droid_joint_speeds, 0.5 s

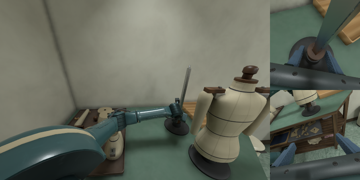R joints -23 21 44 126 -85 87 -53, 320 -315 808, 57 71 -42, 75 -66 -9, 110. L joints 61 31 -62 80 -151 68 52, 678 208 798, 71 9 -70, 11 -99 -1, 58. Torso joints 265. Base. Head 44 23. Camera 96 64 1229, 67 64 -39, 69 -72 0

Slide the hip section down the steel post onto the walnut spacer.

[0.00, 0.00, 0.00, 0.00, 0.00, 0.00, 0.00, 0.00, 0.01, 0.18, 0.07, 0.43, 0.10, 0.27, 0.06, 0.48, 0.000, 0.000, 0.000, 0.000, 0.00, 0.00]
